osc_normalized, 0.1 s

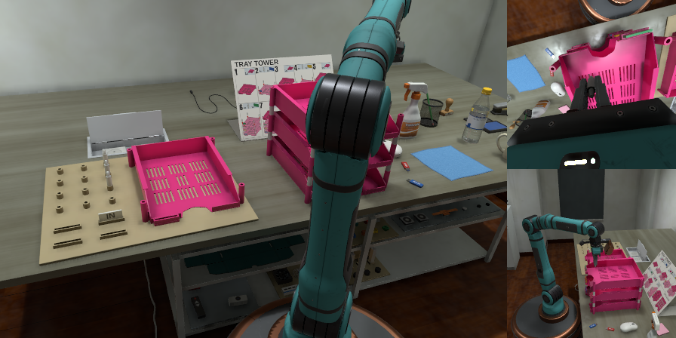R 336 -308 340, 0 1 -100, 12 99 1, 14. Camera -483 514 734, 75 -41 -52, -46 -89 4

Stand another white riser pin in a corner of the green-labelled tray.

[-0.036, -0.128, -0.043, 0.000, 0.000, 0.000, 1.00]
